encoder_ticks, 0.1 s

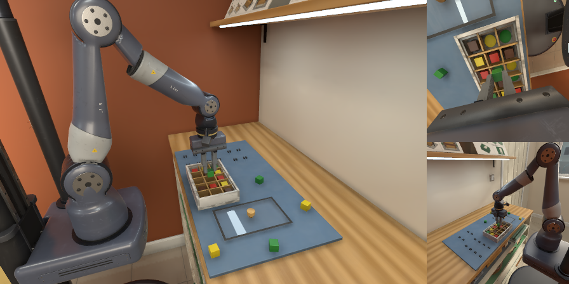R joints -12 21 106 -1 53 102, 407 74 93, 0 -1 -100, -100 -2 0, 21. Torso joints 498. Base. Camera 250 -600 509, 23 88 -42, 96 -27 -5
1909,2292,3251,2041,2651,3204,21,498,0,0,2048

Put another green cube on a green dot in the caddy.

1897,2299,3251,2047,2643,3227,20,498,0,0,2048
